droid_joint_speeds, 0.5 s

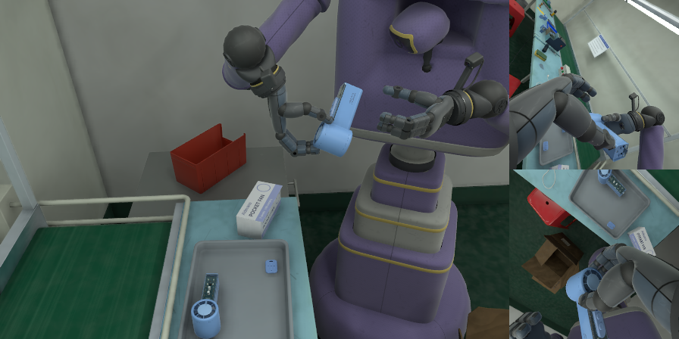R joints 50 27 -25 94 79 -112 117, 484 -153 345, -27 89 -36, 13 -33 -93, 45, tips 17 10 106, 26 71 107, 7 71 107. L joints 16 11 -38 124 -164 35 -75, 438 -43 394, 14 -98 12, -98 -12 18, 75, tips 17 5 105, 26 -86 107, 7 -86 107. Torso joints 373. Camera 1163 26 761, -74 -34 -58, -39 92 -4

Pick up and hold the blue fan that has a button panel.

[-0.05, 0.22, -0.05, 0.29, 0.60, 0.40, 0.69, 0.64, 0.000, 0.000, 0.000, 0.000, 0.000, 0.000, 0.000, 0.000, 0.000, -0.01, 0.00, 0.00, -0.01, -0.01, -0.02, 0.00, 0.10, 0.000, 0.000, 0.000, 0.000, 0.000, 0.000, 0.000, 0.000, 0.000, 0.001]
